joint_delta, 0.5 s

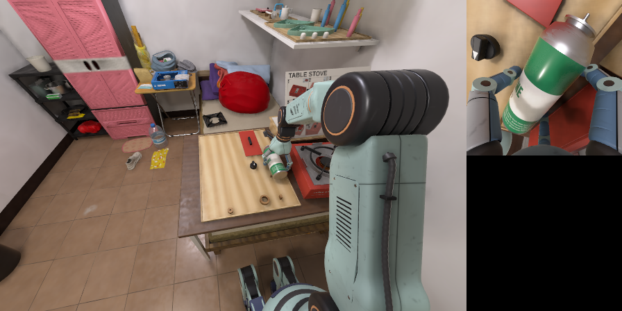R joints 12 25 96 4 48 78, 485 -105 35, 0 1 -100, -4 -100 -1, 98, tips 0 -50 149, 52 30 147, -53 31 147. Torso joints 161. Base. Camera 58 194 610, 65 -14 -74, -21 -98 0

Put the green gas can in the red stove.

R500500500500500500482t500517501i500501500m500500500 B500500500
